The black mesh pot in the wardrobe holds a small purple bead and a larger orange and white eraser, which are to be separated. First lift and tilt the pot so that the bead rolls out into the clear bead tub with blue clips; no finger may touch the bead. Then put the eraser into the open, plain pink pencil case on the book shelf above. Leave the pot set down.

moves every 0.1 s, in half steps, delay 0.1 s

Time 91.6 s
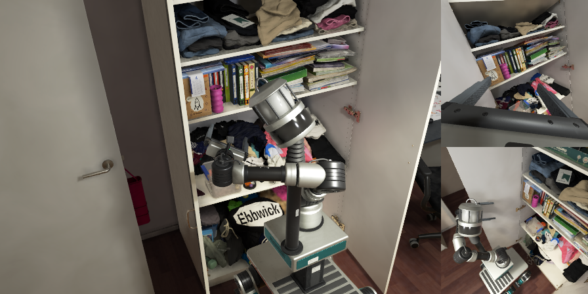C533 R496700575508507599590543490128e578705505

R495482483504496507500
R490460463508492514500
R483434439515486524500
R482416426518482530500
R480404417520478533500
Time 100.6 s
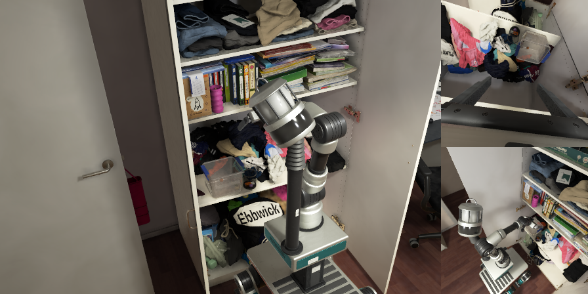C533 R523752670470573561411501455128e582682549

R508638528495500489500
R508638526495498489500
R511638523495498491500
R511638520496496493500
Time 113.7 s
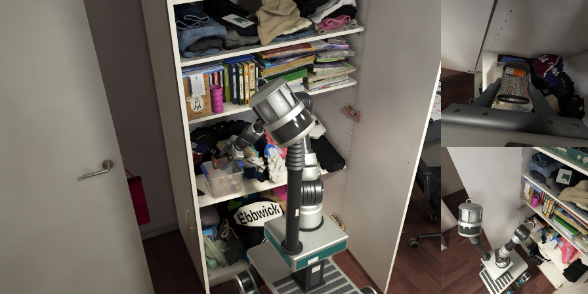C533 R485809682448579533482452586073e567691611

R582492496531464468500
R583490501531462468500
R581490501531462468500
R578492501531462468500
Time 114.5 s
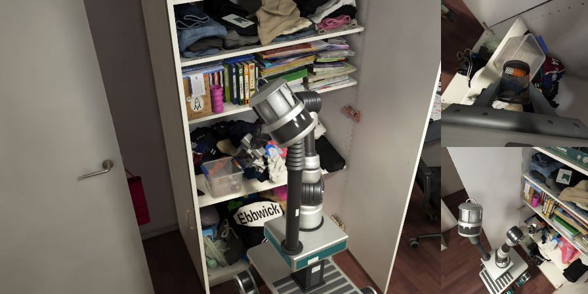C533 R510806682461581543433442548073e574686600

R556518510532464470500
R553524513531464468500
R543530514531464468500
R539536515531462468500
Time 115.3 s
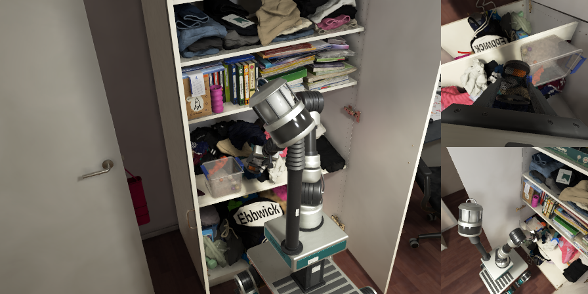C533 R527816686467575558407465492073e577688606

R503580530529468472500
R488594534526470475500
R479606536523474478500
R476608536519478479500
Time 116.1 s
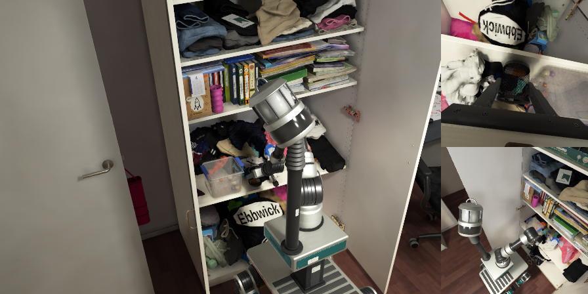C533 R525846697465567566410496457073e568713637

R498522504
R500512503
R500506500
hold
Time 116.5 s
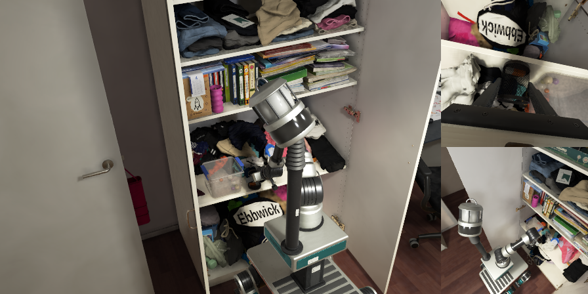C533 R524852698466567566410496457073e566719641

hold
hold
R500502500500500500514
hold
hold
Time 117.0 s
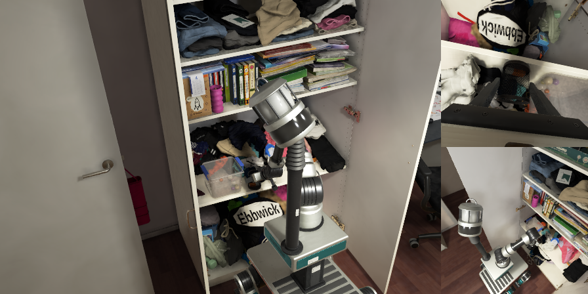C533 R524852698466567566410496457087e566719641

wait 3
R500498500
R502490496
R504478493499498499500
R509454486
R512432481499496499500
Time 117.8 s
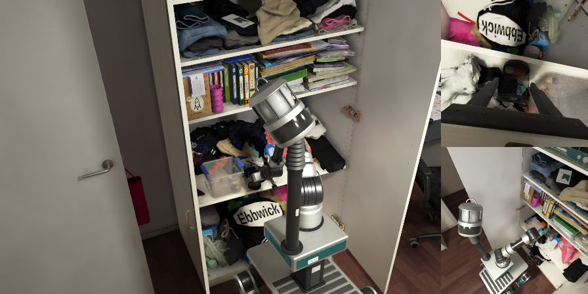C533 R524850697466567566410497457087e567715639

R513416473499492496500
R515414472496484490500
R513436476493474484500
R509464480489462477500
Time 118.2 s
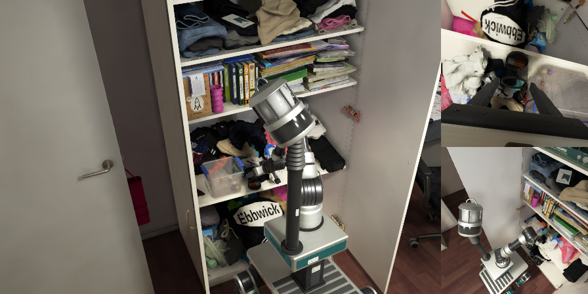C533 R527836693464569563413499451087e571702626

R506490486488454473500
R506502489485450470500
R507506490487448469500
R507508493485448467496
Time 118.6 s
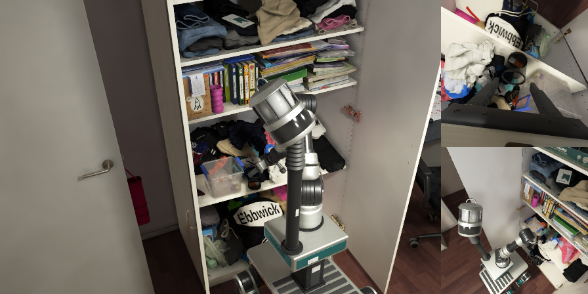C533 R528834690461579547429507430087e579699623

R504506496485448467500
R503506500487450469483
R501504504487450469500
R498502504487448469482
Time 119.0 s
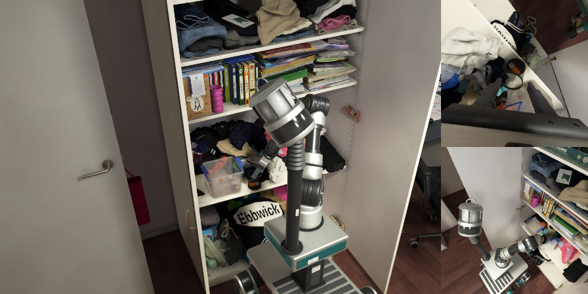C533 R528835690466590529456512411067e594706628

R494502508484448468500
R493504510484448468483
R491504514484448468500
R491504514487450469488
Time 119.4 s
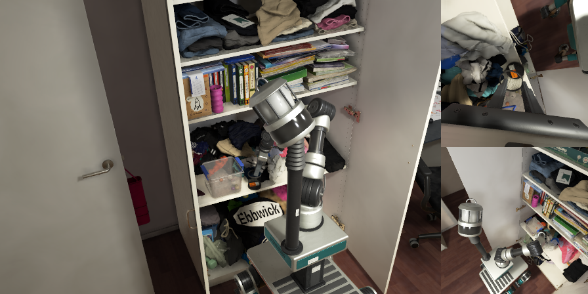C533 R527835691478597512488509401031e596716636

R494502514489454471500
R494502511489460474496
R497500508492470480500
R497500506493480487500
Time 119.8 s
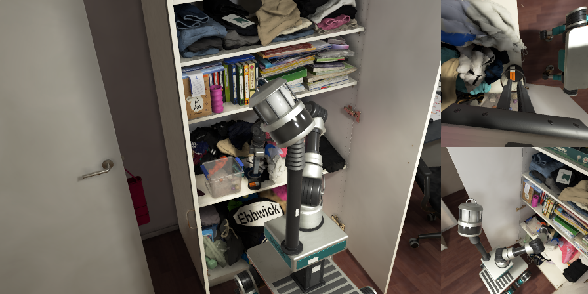C533 R526835694492600500516502401015e588722642

R498500504
hold
hold
hold
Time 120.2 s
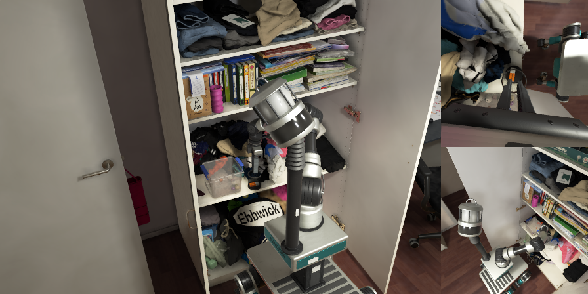C533 R526835694496600498523499403015e586724643

R500512500507500502500
R497524500513500502500
R497538500517500503500
R494544500517500503500
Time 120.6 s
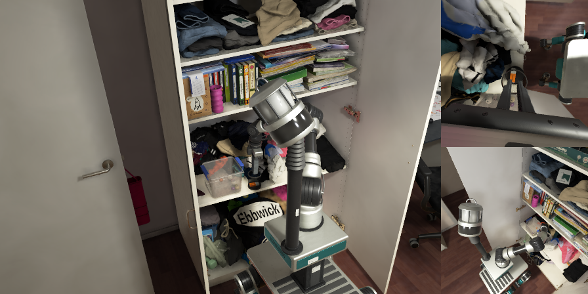C533 R526838694496600502523503403015e586723643

R496554501
R497560503
R497560506
R497552506e494534520
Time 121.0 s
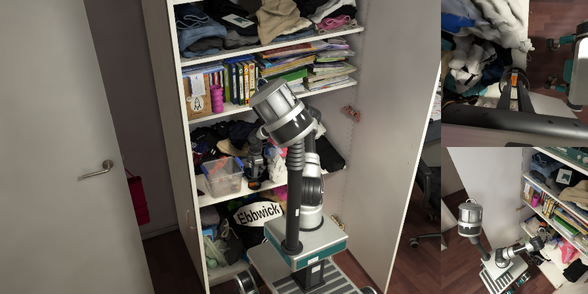C533 R525849695495600508523509403015e584725645

R498538504
R499528501501500501511
R499518501
R500516500
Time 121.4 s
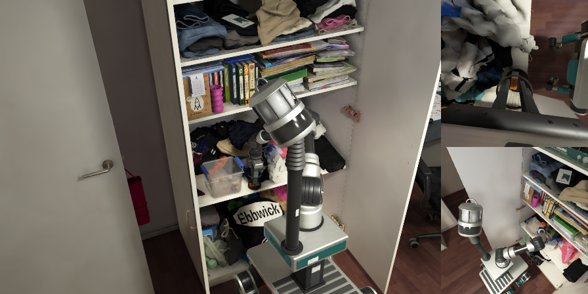C533 R525854695494599509523510403026e583729647

R500514500
R499516501
R499516501
R499518501
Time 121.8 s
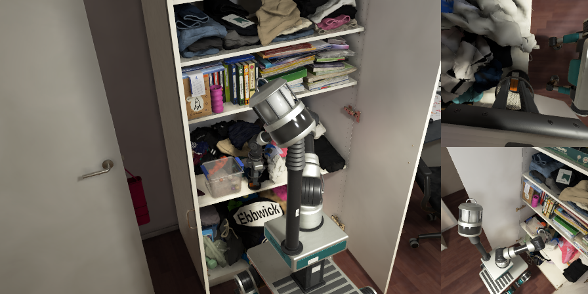C533 R525856695494599509523510403026e583730648

R499520501
R499522501
R497522503
R499522501
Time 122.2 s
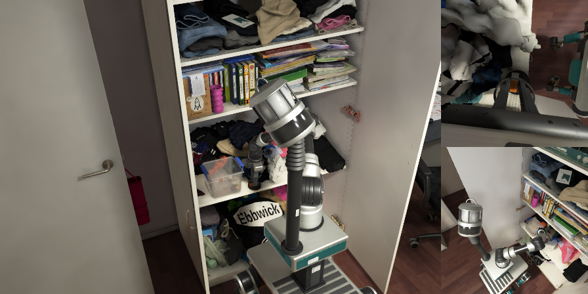C533 R525858696494599509523510403025e582731648

R499518501
R499514501500500500497
hold
R500504503501500499497
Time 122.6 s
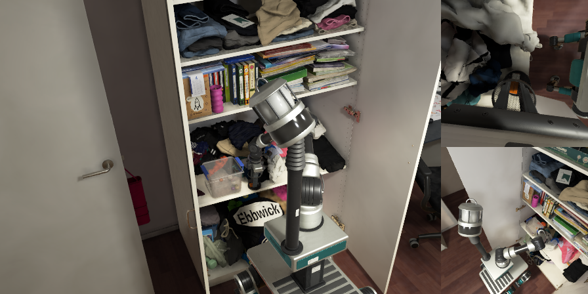C533 R524861696494599508523509403022e582733649

hold
R500500500500500500497
hold
hold
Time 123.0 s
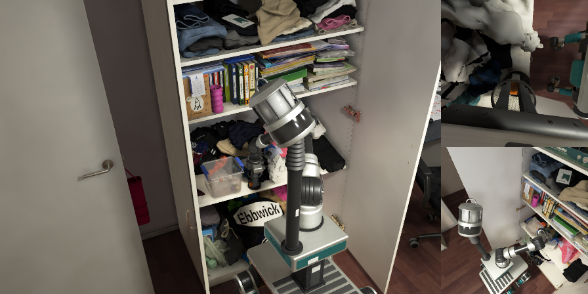C533 R524861696494599509523510403020e582733649

hold
R501492499
R501482499
R503462497
R503446497
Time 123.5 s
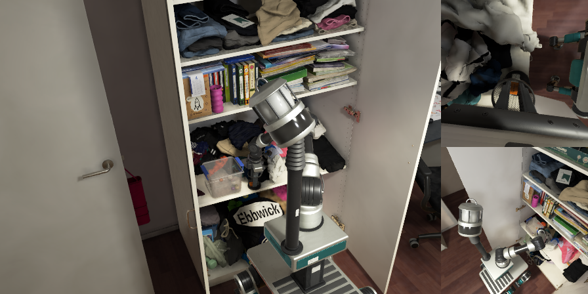C533 R524858696494599509523510403020e582731648

R506428494
R503414492e522452471
R504408490e524450467
R504410490501504501500e522450465
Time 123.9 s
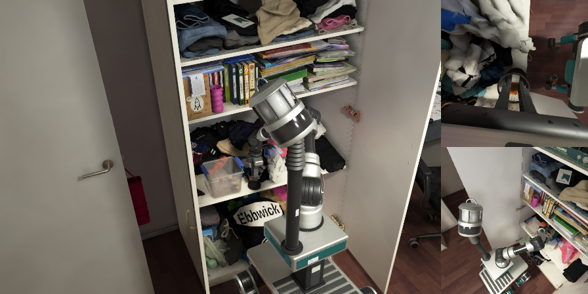C533 R525844694494599509523510403020e586723643

R507424485503516506500
R508438476503530511500
R511450471504544516500
R508456468505550520500
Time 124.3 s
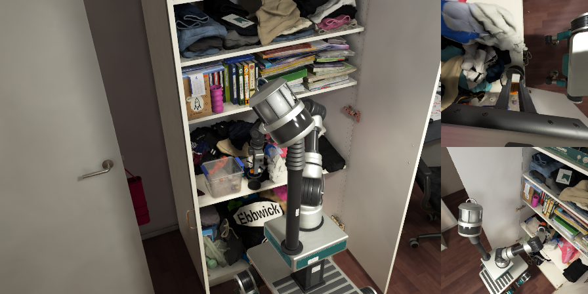C533 R527832691490599512508513401020e589713635

R509460466505552520500
R511460468505552520500
R509458466505552520500
R509456466507552521500
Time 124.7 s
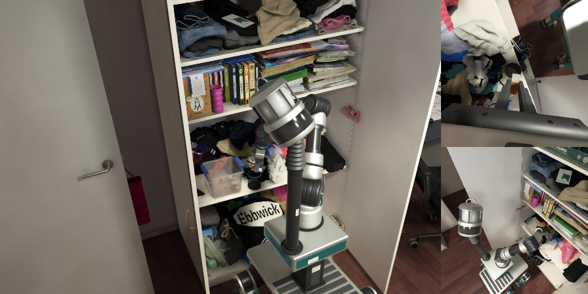C533 R528826686484597519479515403020e590704627

R505448465508550523500
R501436463509548524500
R495418460513544526500
R491410459516540526500
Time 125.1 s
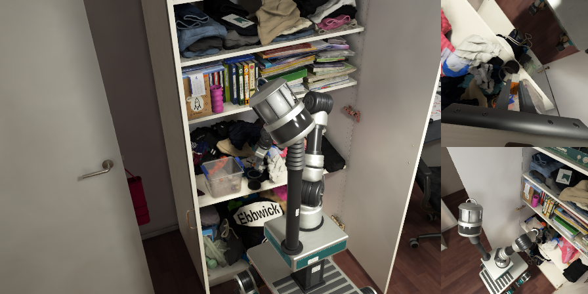C533 R529816680478593529449515415020e588693612

R490424466515530522500
R491446476509520516500
R492462486507512510500
R495466489507508510500
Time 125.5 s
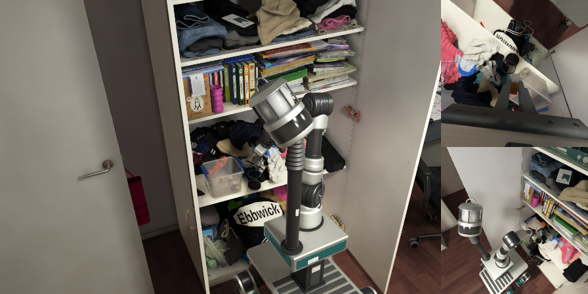C533 R527804674474587541433514427020e583684592

R493466487507508510500
R495466489507508510500
R493466487507510507500
R495468486507510507500
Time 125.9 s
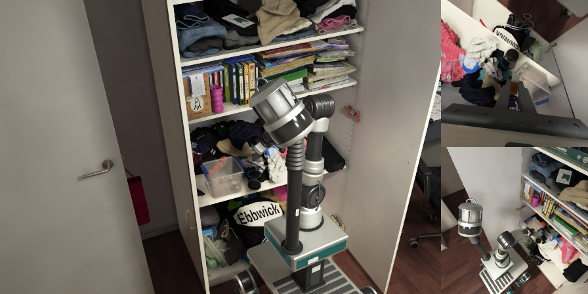C533 R526798672471584546429513431020e582681583

R495468486507510507500
R496468487505508509500
R495466489505508509500
R493464487507508510500
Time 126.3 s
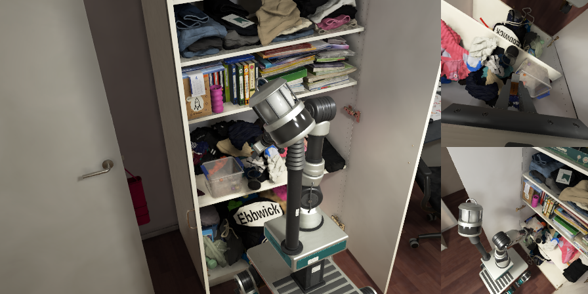C533 R525792670470580552424513436020e582680574

R493464487508508509500
R493464487508510509500e521502461
R492462486508510509500e528504463
R491454481508512512500e550508466
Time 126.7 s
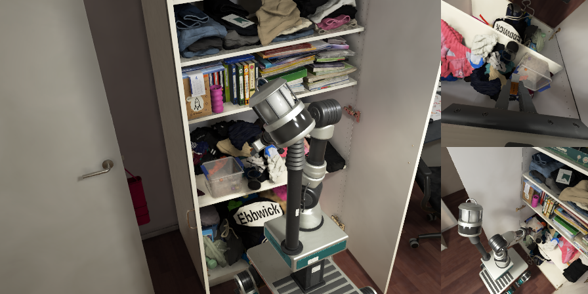C533 R524786667469576557420511442020e586680567

R488442478511512514500e569514471
R486434480514514515500e585520480
R481422477517516517500e599528494
R475402474522520520500e616540517
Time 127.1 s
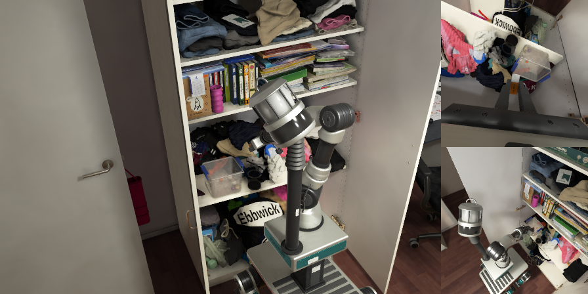C533 R522775664468569565415509449020e599683563

R467382474526520525500e622548547
R462374475529520525500e605550579
R457374478529516525500e574544601
R451374480529512522500e538534607
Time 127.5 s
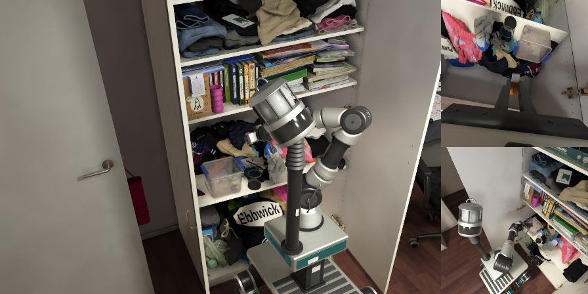C533 R516754659468553578408504460020e618692574

R447372484531508521500e506522599
R442374489532506516500e478506581
R439374491534504515500e460492557
R435374493535502514500e449486545
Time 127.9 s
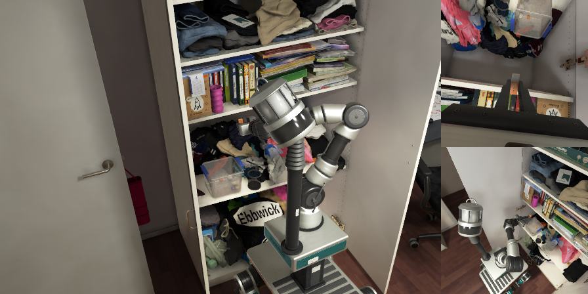C533 R508735657466536587407500464020e619694586

R435374493535500514500e445488549
R435374493535500514500e442492558
R438374496532500514500e442498564
R445374503527500511500e446498551
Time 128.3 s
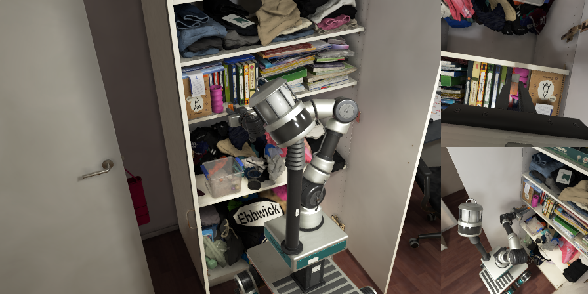C533 R495711655465513593407500464020e607692598

R457380513521500508500
R471390522
R484412524
R491438520
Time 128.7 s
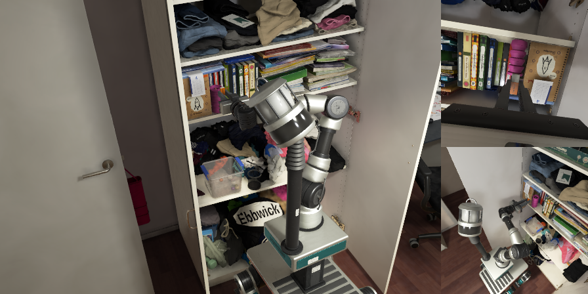C533 R489693658465504594406500465020e602691602

R495464513
hold
hold
hold
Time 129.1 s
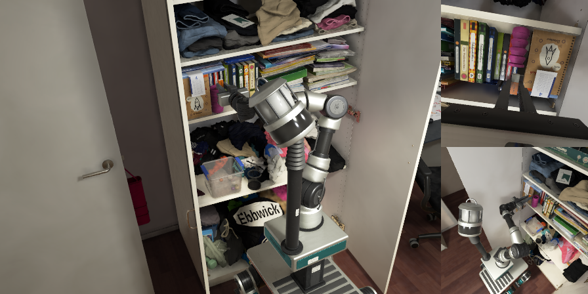C533 R488687660464504593407500464020e601691602

hold
R498500504
R495500513
R491502525
R486502538
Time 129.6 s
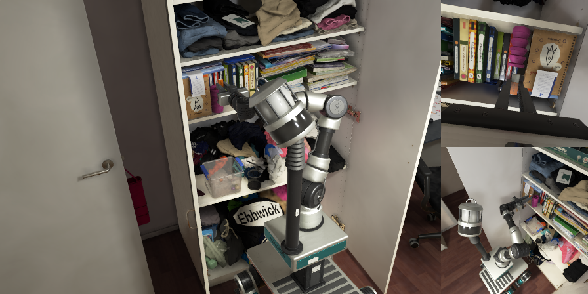C533 R488687662465503593407500465020e601691602

R482502550
R479502559
R479504556
R482504550501500501500e482494495
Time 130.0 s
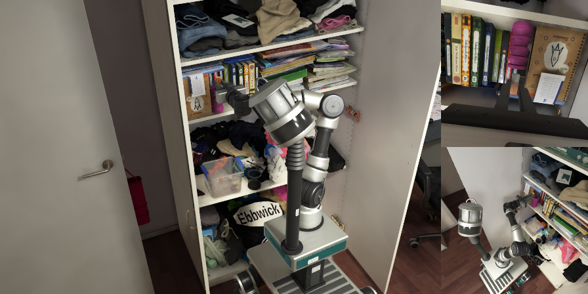C533 R484687671465504594406500465020e597690602

R485502536
R491502525
R495500513
hold
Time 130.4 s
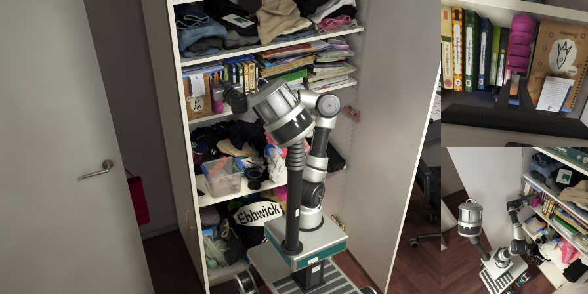C533 R482688676465503594406500465020e595689601

hold
R500500500
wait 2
R500502500
R499508501499498499500
R497512500
R499514501
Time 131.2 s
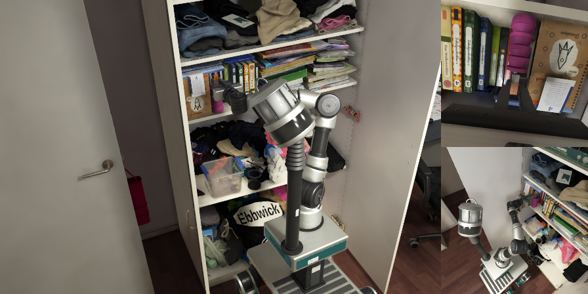C533 R482688677464503593407500464020e595690602

R499514499
R500514500
R500514500
R500514500
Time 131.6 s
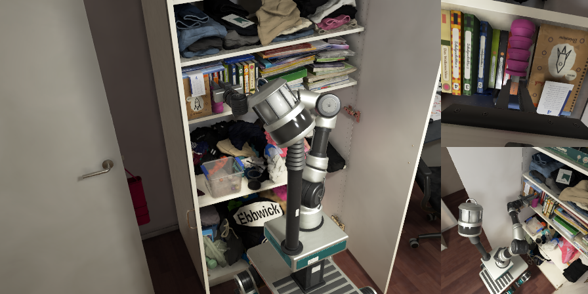C533 R482691677464503593407500464020e596690602

R500514500
R500514500
R500510500
hold
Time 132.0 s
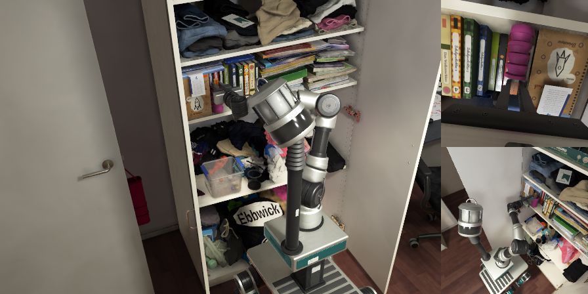C533 R482693677464503593407500464020e596690602

hold
hold
R500500500500500500510
hold
hold
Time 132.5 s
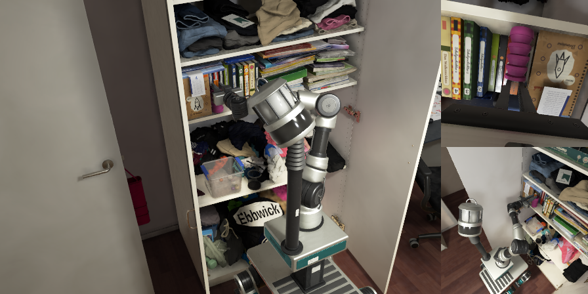C533 R482693677464504593407500464030e596690602

hold
hold
hold
R502498496
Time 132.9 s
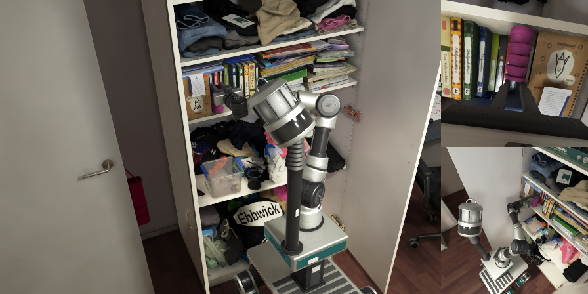C533 R482694677464504593407500464030e596690602

R504498490
R508496479
R514494468500502500514
R518490452
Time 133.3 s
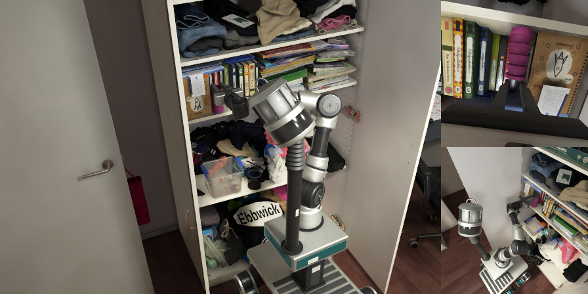C533 R483693674464503593407500464030e596690602

R523488440500500500528
R524486436
R524488441500500500506
R517490454
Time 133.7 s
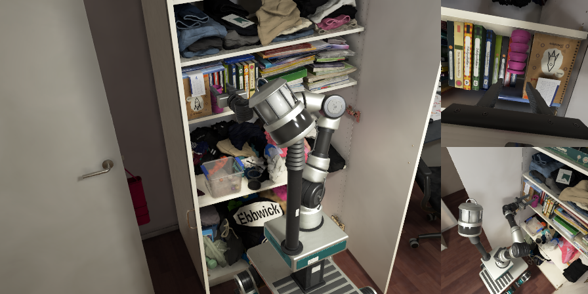C533 R487691663464503593407500464070e601692602

R512494469
R506496483
hold
hold
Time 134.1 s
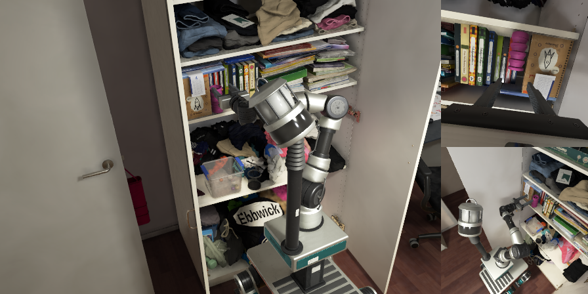C533 R489690659464503593407500464070e602692602

hold
hold
hold
hold
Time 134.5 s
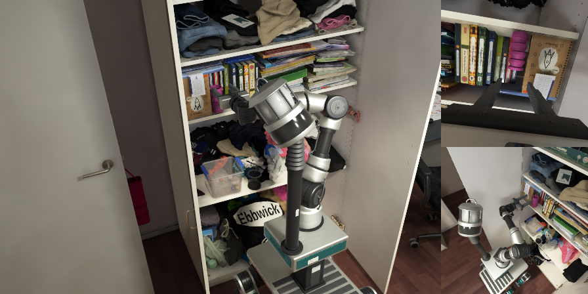C533 R489690659464503593407500464070e602692602

hold
hold
hold
hold
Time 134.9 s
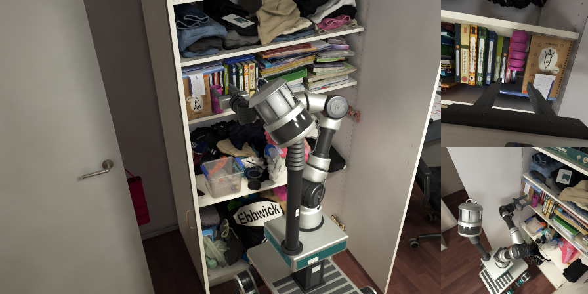C533 R489690659464503593407500464070e602692602

done
